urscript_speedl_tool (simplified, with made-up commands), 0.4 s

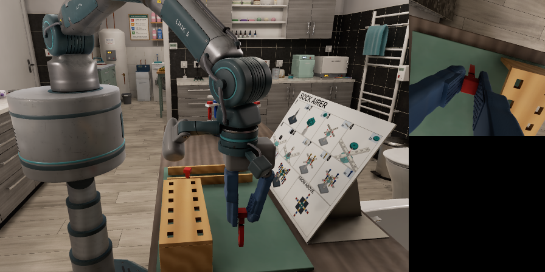R 58 304 451, 1 100 0, -100 1 -7, 18. Base. Camera 413, 0 31 95, 100 1 0

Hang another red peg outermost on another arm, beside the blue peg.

speedl(in_tool([-0.113, -0.005, -0.033, -0.01, 0.01, -0.08]), a=5)
rq_move(254)
set_base([0.000, 0.000, 0.000])
